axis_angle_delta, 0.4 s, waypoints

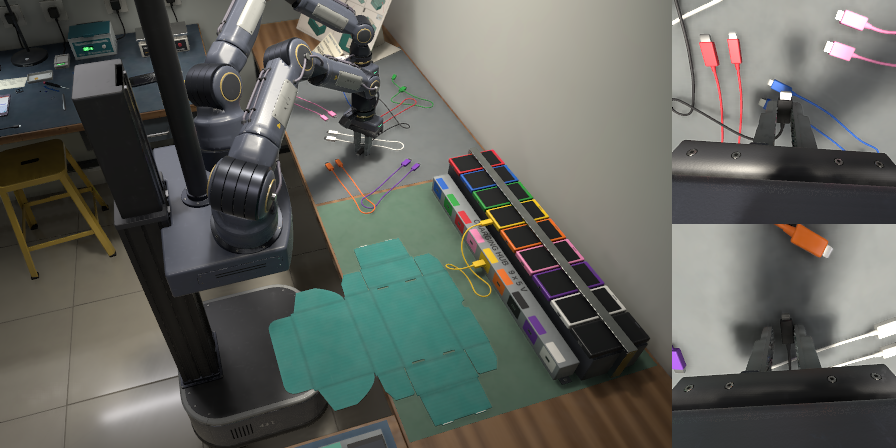R 459 207 13, 0 0 -100, -63 77 0, 23. L 517 404 66, 0 -1 -100, -53 85 0, 15. Base. Camera 20 -1013 998, 19 68 -71, 96 -29 -2

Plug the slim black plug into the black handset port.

right position: 0.0 0.0 0.0; rotation: 0.54 -0.18 0.82 0.1; gripper: 0.0
left position: 0.0 0.0 0.0; gripper: 0.0
base: 0.0 0.0 0.0
